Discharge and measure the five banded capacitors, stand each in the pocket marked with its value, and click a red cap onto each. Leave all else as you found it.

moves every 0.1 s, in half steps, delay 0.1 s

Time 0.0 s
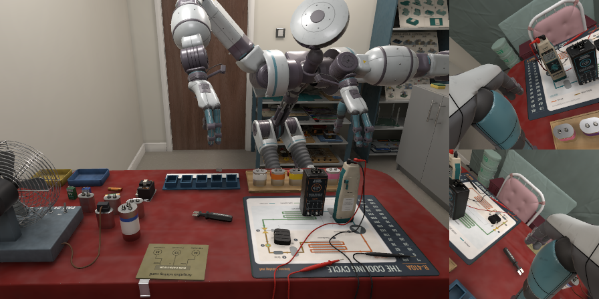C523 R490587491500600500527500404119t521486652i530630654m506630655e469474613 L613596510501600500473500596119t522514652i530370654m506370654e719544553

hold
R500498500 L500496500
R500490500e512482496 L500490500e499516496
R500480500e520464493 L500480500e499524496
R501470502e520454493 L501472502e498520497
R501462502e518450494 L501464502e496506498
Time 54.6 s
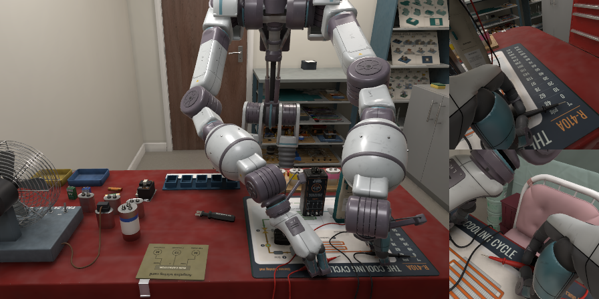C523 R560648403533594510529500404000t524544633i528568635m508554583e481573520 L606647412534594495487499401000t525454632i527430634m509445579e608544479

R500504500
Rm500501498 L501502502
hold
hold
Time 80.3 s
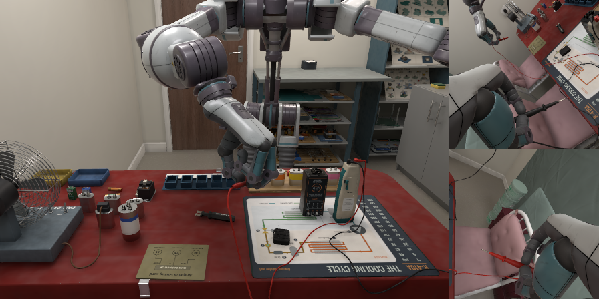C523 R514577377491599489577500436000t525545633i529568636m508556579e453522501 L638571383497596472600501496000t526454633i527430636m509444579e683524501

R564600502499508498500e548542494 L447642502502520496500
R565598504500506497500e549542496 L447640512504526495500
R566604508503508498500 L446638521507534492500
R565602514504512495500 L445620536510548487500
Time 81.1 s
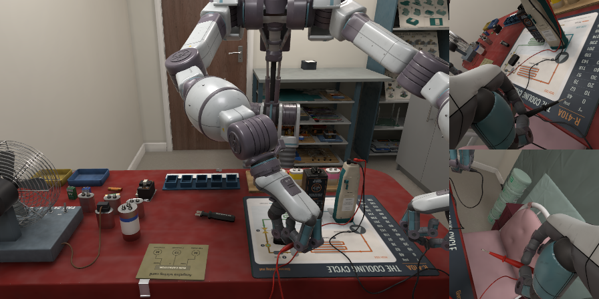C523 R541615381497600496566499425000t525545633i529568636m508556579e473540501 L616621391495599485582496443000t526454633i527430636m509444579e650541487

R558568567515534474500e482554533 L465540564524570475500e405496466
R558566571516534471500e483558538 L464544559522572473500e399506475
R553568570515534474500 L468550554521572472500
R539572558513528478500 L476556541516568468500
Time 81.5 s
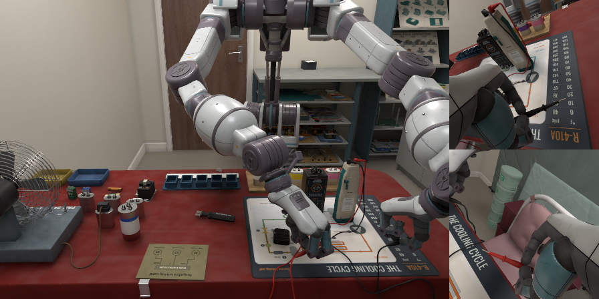C523 R554629395514599506547498412000t525545633i529568636m508556579e471551507 L609630405506600499544496410000t526454633i527430636m509444579e633540481

R526568541510522480500 L485558526509562466500
R514564525508514484500 L492552513504552469500
R505550514504508489500t501508496i500492495 L497542510504542475500
R500534507501504494500t501505498i500495497m500500499 L498526504501528482500
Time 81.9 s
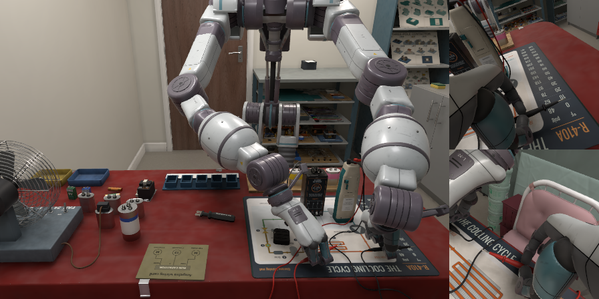C523 R560643404529595510532500405000t525545633i529568636m508556579e471562514 L606642411526597499502499400000t526454633i527430636m509444579e615545480

R500522503499504496500i500495497 L500516503500516487500
R500512503 Lt500492496
L501502502t499495498i501506496m500500499
Rt501506497m500500501 L503502500499502498500t499496499i501505497
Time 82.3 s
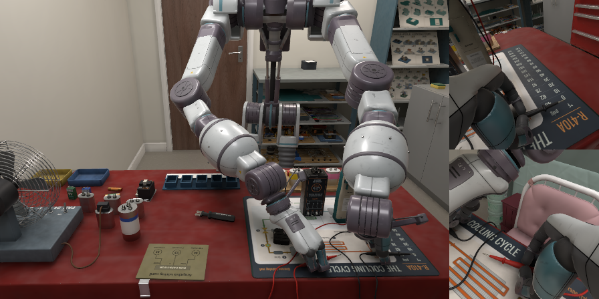C523 R561648405533594509529499404000t525544634i527568636m508556578e472565516 L606646412534594496488500401000t526454633i527430635m509444579e609547481

Rt501505497
Rt501506497i501494497
Rt501508496i502492496 Lt500496498
Rt501509496
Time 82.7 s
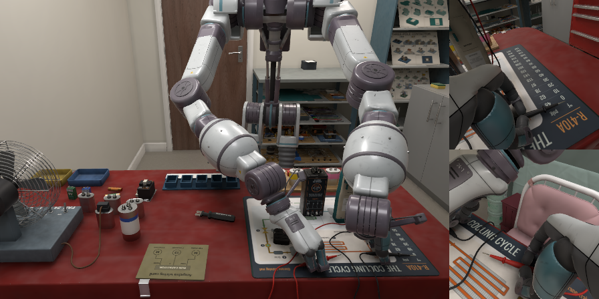C523 R561648405533594509529499404000t525544633i527568636m508556579e472565516 L606646412534594495487500401000t525454633i527430635m509444578e610547481

Rt501510496i502490495
Rt501511495i501489494
hold
hold
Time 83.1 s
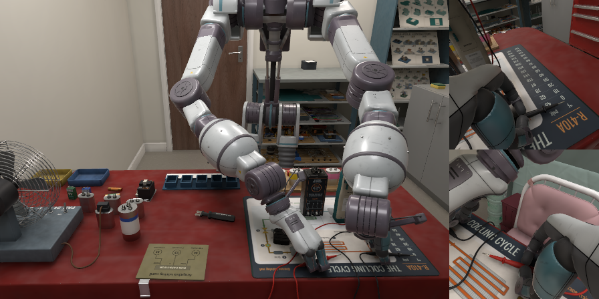C523 R560648405533594509529499404000t525545633i527568636m508556579e472565516 L606646412534594495487500401000t525454633i527430635m509444578e610547481

hold
hold
hold
hold
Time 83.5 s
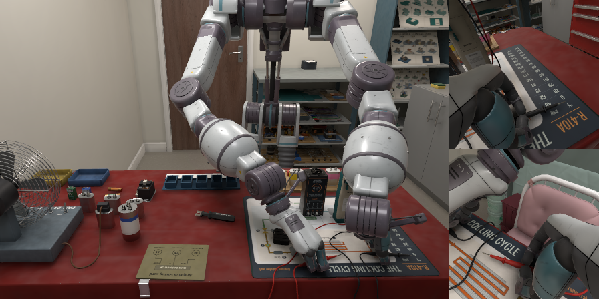C523 R561648405533594509529499404000t525545633i527568636m508556579e472565516 L606646412534594495487500401000t525454633i527430635m509444578e610547481

hold
hold
hold
hold
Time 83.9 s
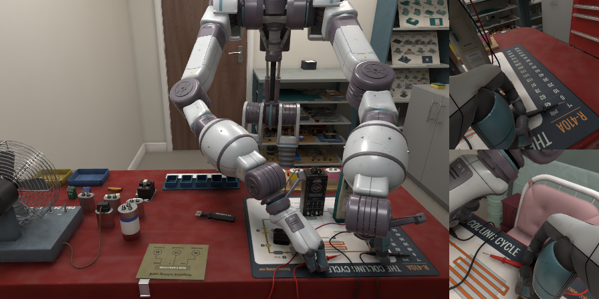C523 R561648405533594509529499404000t525545633i527568636m508556579e472565516 L606646412534594495487500401000t525454633i527430635m509444578e610547481

hold
hold
hold
hold
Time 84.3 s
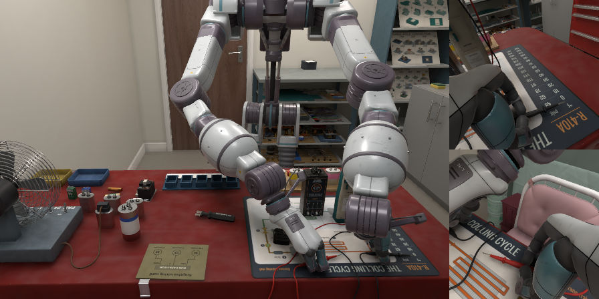C523 R561648405533594509529499404000t525545633i527568636m508556579e472565516 L606646412534594495487500401000t525454633i527430635m509444578e610547481

hold
hold
hold
hold
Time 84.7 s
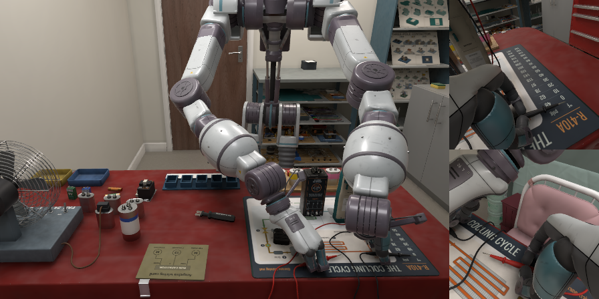C523 R561648405533594509529499404000t525545633i527568636m508556579e472565516 L606646412534594495487500401000t525454633i527430635m509444578e610547481

Rt501508496i502492496 Lt500497499i501504498
R499500498t500503499i500497499 Lt500499499i500501499
Rt500499500i500501500 L500498500t500501500i500499500
R500498500
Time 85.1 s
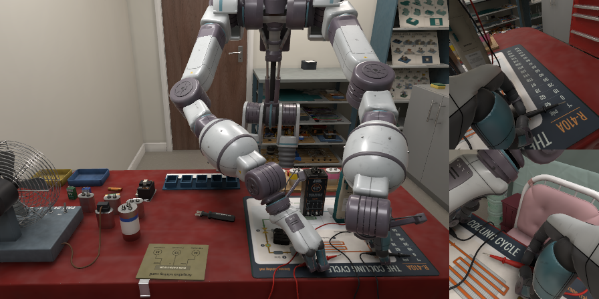C523 R560648405533594509529499404000t525545633i528568636m508556579e472565516 L606646412535594495487500401000t525454633i527430635m509444578e610547481

Rt500499500i500501500 Lt500501500i500499500
Rt500499500i500501500 Lt500502500i500498500
Rt500496500i499503500 Lt500504500i499497500
Rt500493500i499510500m500499504 Lt500507500i499493500m500501505
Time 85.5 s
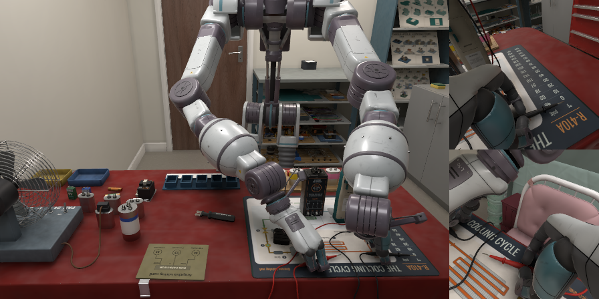C523 R560648405533594509529499404000t525543634i527569636m508556579e472565516 L606645412535594495487500401000t525456633i527429635m509444578e611547481

Rt500493500i499510500m500498508 Lt499506500i499493500m500501507
Rt499496500m500498509 Lm500500507
Rt499499500m500500507 L500500500m500500508
R500500500m500500506 Lm500500507
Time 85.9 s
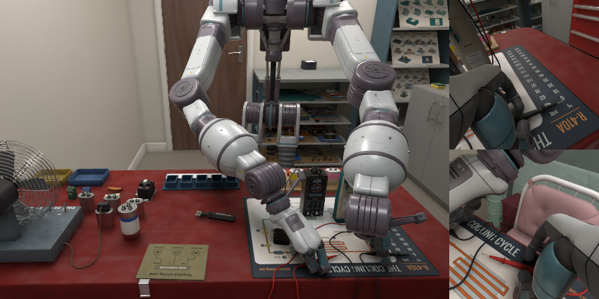C523 R560647405533594509529499404010t525536633i526579636m508554586e472565516 L606645412535594495487500401008t524462633i526421635m509445585e611547480

Rt500501500 Lm500501506
hold
hold
R502502496
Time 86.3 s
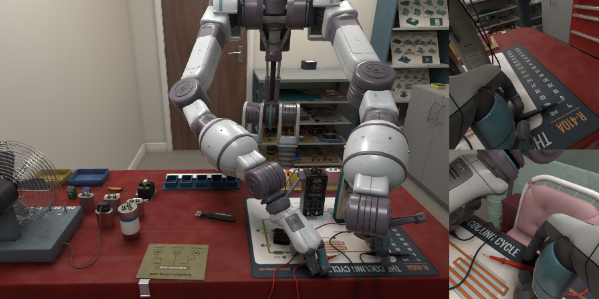C523 R560647405533594509529499404010t524537633i526580636m508554592e472565516 L606645412535594495487500401009t524463633i526421635m509446593e611547480

R502504493
R503502490
R503502490 L500500500
R504500492m500500501
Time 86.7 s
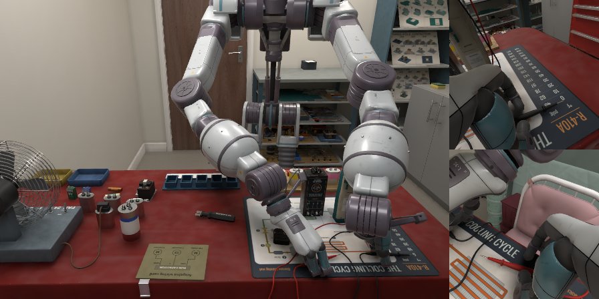C523 R561648404533594509529499404010t524537633i526580636m508554592e473565515 L606645412535594495487500401009t524463633i526421635m509446593e611547480

R504502495
R502500496
hold
hold
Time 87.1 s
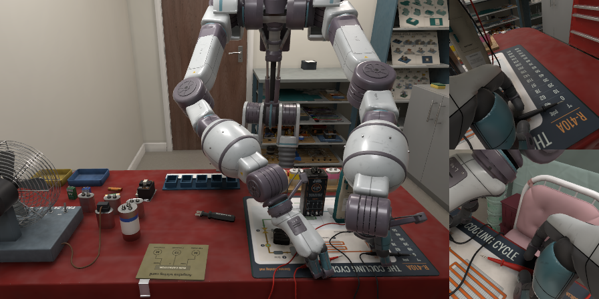C523 R561648403533594509529499404009t524537633i526580636m508554593e475564514 L606645412535594495487500401009t524463633i526421635m509446593e611547480

hold
hold
hold
R500500497
R501500494
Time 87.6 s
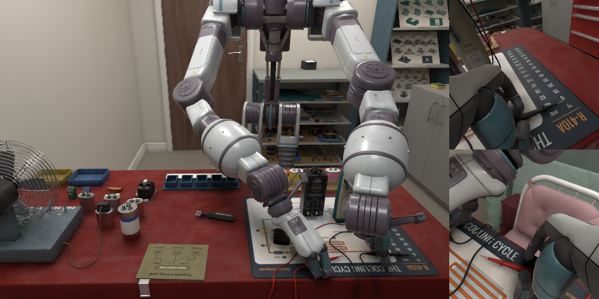C523 R561648403533594509529499404009t524537633i526580636m508554593e475564514 L606645412535594495487500401009t524463633i526421635m509446593e611547480

hold
L500498500
R498500507 L500482500
R497494510e484494499 L500464500
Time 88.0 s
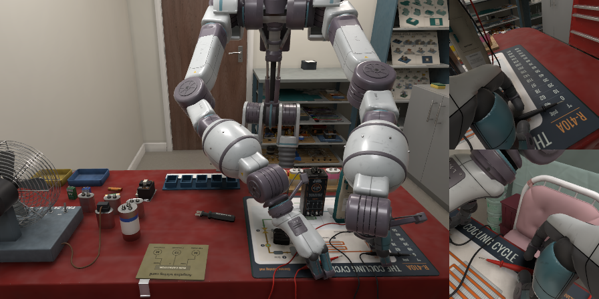C523 R562648402533594509529499404009t524537633i526580636m508554593e476564514 L606645412535594495487500401009t524463633i526421635m509446593e611547480

R496480508 L500446500
R500460503 L500440500e551468492
R501448504 L501448502e541470492
R501440502 L501462502
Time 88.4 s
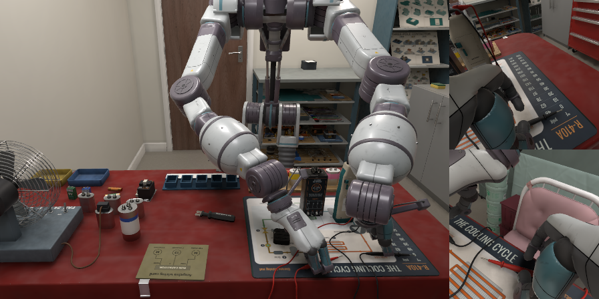C523 R561645403533594509529499404009t524537633i526580636m508554593e472562514 L606637412535594495487499401009t524463633i526421635m509446593e620542479

R499446498 L500480500
R500460500503498500500
R498480501 L500502500
hold
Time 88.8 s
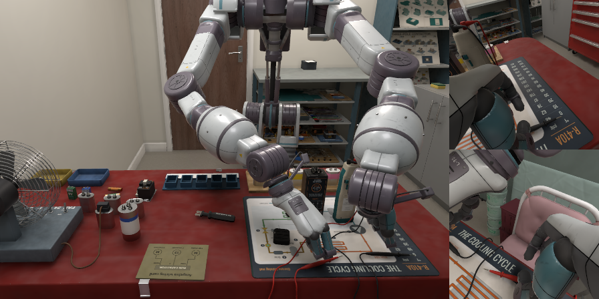C523 R561634403533594509529499404009t524537633i526580636m508554593e468559513 L606630412535594495487499401009t524463633i526421635m509446593e624540478

hold
hold
hold
Lt500504505i499494507m499500505
Lt500516515i500479517m499498524
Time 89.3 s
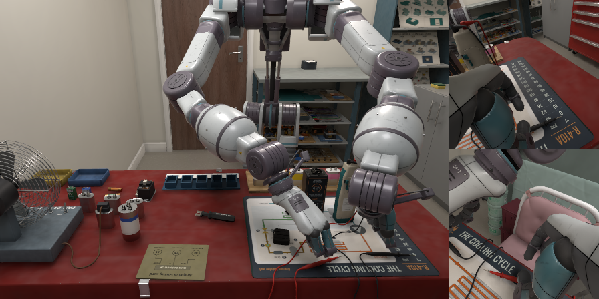C523 R561632403532594510530500404009t524537633i526580636m508554593e467559513 L606630412535594495487500401009t524463633i526420636m509446593e624540478

Lt502536520i504462518m498472550
Lt500539514i507461509m500433553
Lt499530504i507478502m502437533
Lt497515498i504492499m503455509
